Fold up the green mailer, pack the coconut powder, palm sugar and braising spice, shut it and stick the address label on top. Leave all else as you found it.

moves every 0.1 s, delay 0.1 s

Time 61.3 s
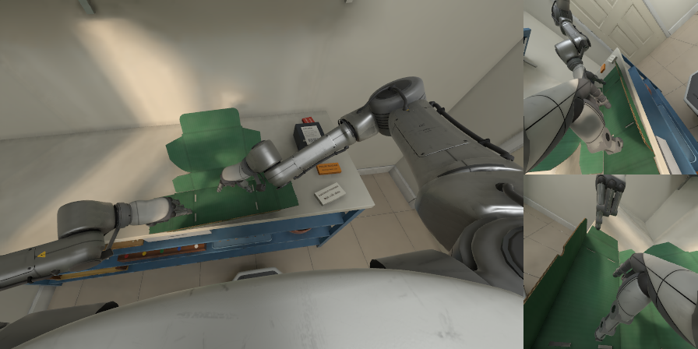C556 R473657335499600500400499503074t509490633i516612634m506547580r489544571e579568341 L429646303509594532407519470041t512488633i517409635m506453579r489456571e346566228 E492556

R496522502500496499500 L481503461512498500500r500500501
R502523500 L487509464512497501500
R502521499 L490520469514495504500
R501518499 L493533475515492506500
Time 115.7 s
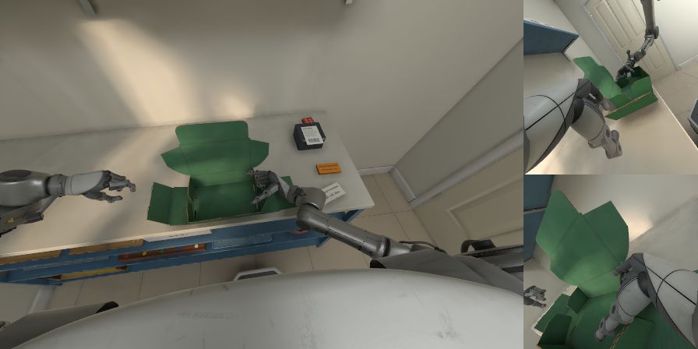C556 R490652337404521482481499598076t509490633i518616633m507547581r489544572e609631265 L386640322540591515415542468028t515481622i517419623m507453581r489457572e347569233 E492556

R502502499499500500500
Ri496502498
Ri496503498m500501500
hold
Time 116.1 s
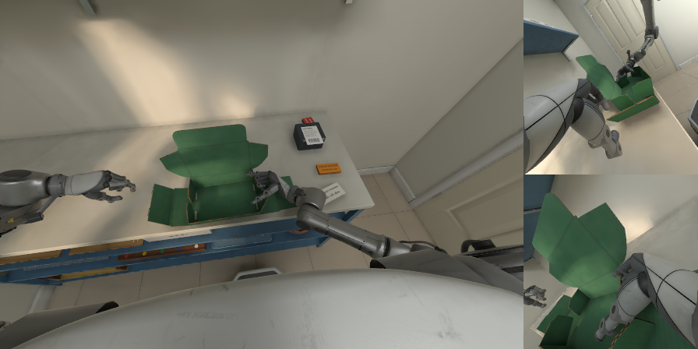C556 R490652337404521482481499598073t509490633i517611635m507546580r489544572e609631265 L386640322540591515415542468028t515481622i517419623m507453581r489457572e347569233 E492556

Ri496505497
hold
Ri495506497m499500501 L502499499t500501501i500498501
L515496490502500501500t499504504i500495504
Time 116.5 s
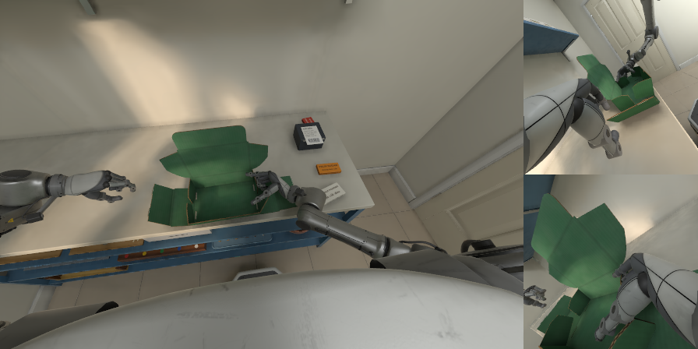C556 R490652337404521482481499598073t509490633i517611635m507547580r489544572e609631265 L386640322540591515415542468028t515481622i517419623m507453581r489457572e347569233 E492556

L532493479503501502500t498509507i500492507
Ri496506497 L544492471504501502500t498510509i500490509
L546492470504501502500t498509507i500494507
L546495470504501502500t499504503
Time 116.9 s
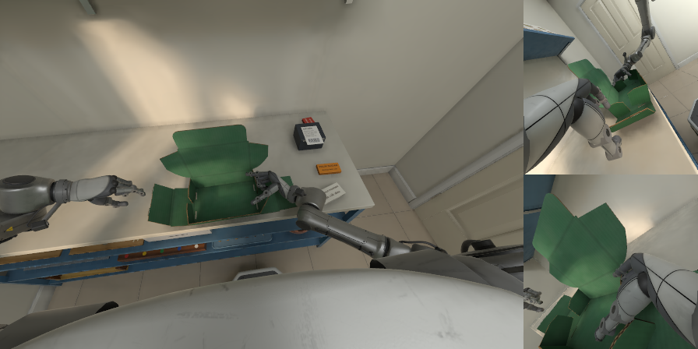C556 R490652337404521482481499598074t509490633i516612634m506547581r489544572e609631265 L397638315538591518414541470042t512489629i516409631m507453581r489457572e346565226 E492556

R501502500m501500500 L546498471504502501500i500500501
R501501500495501501500 L546502472505501501500t500501500
R501500500491501503500 L546505472505501501500t500499500
R502500500489501504500 L546511474504501502500
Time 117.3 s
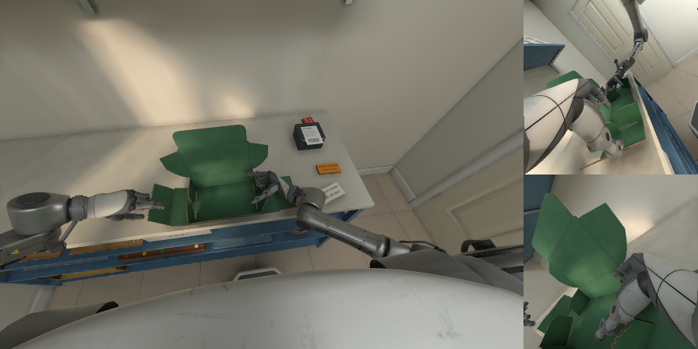C556 R490652337404520481481501598074t509490633i516612634m507547581r489544572e609631265 L415638304535591523412540474047t512493633i516407635m507453581r489457572e346562219 E492556

R502500500489501504500 L546516477504501502500
R502500500488500504500 L546520481505501502500
R502501501488500503500 L545522483505501503500
R503501501487499501500i495505497 L546523488504500504500
